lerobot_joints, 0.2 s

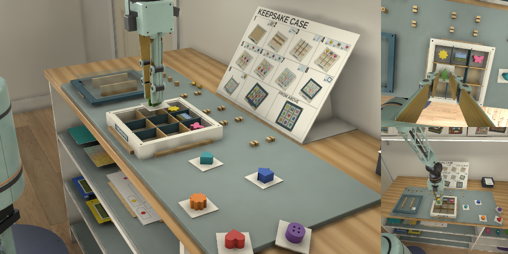R joints 76 24 131 -1 24 -35, 162 -539 106, 0 -2 -100, -64 -77 2, 31. Torso joints 48. Base. Camera -879 -1059 546, 84 33 -43, 37 -93 0
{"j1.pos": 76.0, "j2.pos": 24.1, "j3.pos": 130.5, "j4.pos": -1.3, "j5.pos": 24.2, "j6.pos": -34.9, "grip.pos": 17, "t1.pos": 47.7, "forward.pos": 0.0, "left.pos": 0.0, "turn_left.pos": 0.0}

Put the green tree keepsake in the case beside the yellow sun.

{"j1.pos": 75.7, "j2.pos": 25.0, "j3.pos": 131.5, "j4.pos": 0.5, "j5.pos": 23.4, "j6.pos": -36.3, "grip.pos": 12, "t1.pos": 47.6, "forward.pos": 0.1, "left.pos": 0.1, "turn_left.pos": 0.0}
